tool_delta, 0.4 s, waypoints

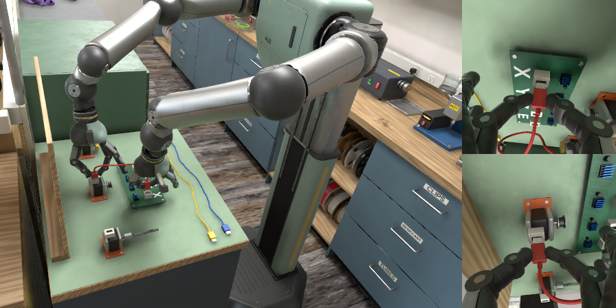R -283 667 804, 14 96 -22, 90 -4 43, 12, tips 0 -16 144, 23 77 145, 0 14 146, -23 78 145. L -136 697 812, -13 93 33, -89 4 -46, 12, tips 0 16 144, 23 -77 145, 0 -14 146, -23 -78 145. Base. Camera 755, 9 56 82, 99 -15 0

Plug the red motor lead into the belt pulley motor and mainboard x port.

R503501503500500500488t500515494i500500500m500478490r500500500 L500500506500500500488t500487495i500500500m500518492r500500500 B500500500
